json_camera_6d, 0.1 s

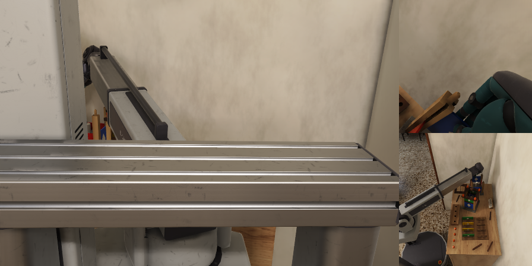R -458 -60 1307, -1 94 34, -100 -3 5, 0, tips 15 39 122, 23 53 121, 6 53 123, -8 29 64, -17 31 56. Base. Camera 1492, 3 -95 -33
{"arm": {"position": [-0.458, -0.060, 1.307], "rotation": [-0.061, 0.336, -0.940, -0.998, -0.031, 0.053], "gripper": 0.000, "thumb": [0.015, 0.039, 0.122], "index": [0.023, 0.053, 0.121], "middle": [0.006, 0.053, 0.123], "ring": [-0.008, 0.029, 0.064], "little": [-0.017, 0.031, 0.056]}, "base": [0.000, 0.000, 0.000]}

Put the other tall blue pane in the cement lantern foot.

{"arm": {"position": [-0.459, -0.031, 1.317], "rotation": [-0.061, 0.338, -0.939, -0.998, -0.031, 0.054], "gripper": 0.000, "thumb": [0.015, 0.050, 0.118], "index": [0.023, 0.050, 0.120], "middle": [0.006, 0.046, 0.120], "ring": [-0.008, 0.029, 0.063], "little": [-0.016, 0.030, 0.057]}, "base": [0.000, 0.000, 0.000]}
